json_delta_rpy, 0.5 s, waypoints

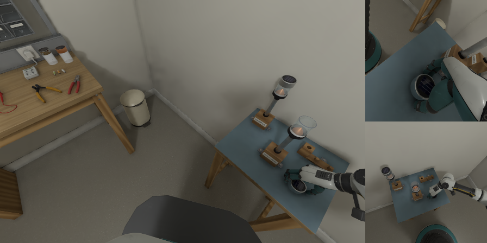R 363 -400 760, 0 0 -100, 45 89 0, 67, tips 15 6 124, 24 88 126, 6 88 125, -10 40 66, -21 39 59. Base. Camera 93 12 1411, 60 15 -79, 23 -97 -2

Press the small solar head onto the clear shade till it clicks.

{"arm": {"position": {"x": 0.0, "y": -0.1, "z": 0.1}, "grip": 0.39, "thumb": {"thumb_x": 1.0, "thumb_y": 22.1, "thumb_z": -1.8}, "index": {"index_x": -0.8, "index_y": -13.7, "index_z": -0.8}, "middle": {"middle_x": 0.0, "middle_y": -14.6, "middle_z": -1.5}, "ring": {"ring_x": 0.0, "ring_y": 0.0, "ring_z": -2.0}, "little": {"little_x": 0.0, "little_y": 0.0, "little_z": -1.0}}, "base": {"forward": 0.0, "left": 0.1, "turn_left": 0.0}}
